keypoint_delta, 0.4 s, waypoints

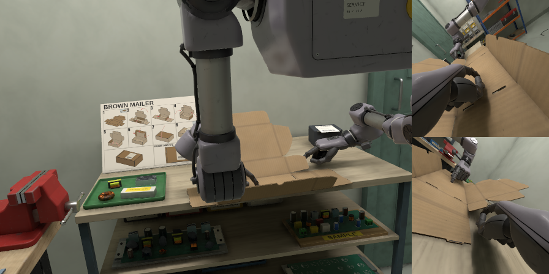R 377 418 1045, -37 93 8, -90 -38 20, 0, tips 32 78 94, 26 110 121, 5 40 64, -11 37 59, -27 36 54. L 70 422 900, 19 98 4, -95 19 -25, 0, tips 33 -78 95, 27 -112 120, 5 -40 64, -11 -37 59, -27 -36 54. Base. Camera 1268, -2 25 97, 100 8 0

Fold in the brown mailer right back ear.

R464467444500500503500500503t501501501i500501500m500500500r500500501l500500501 L501511495487502496487504496t500500500i497534506m500500500r500501501l500500501 B500500500
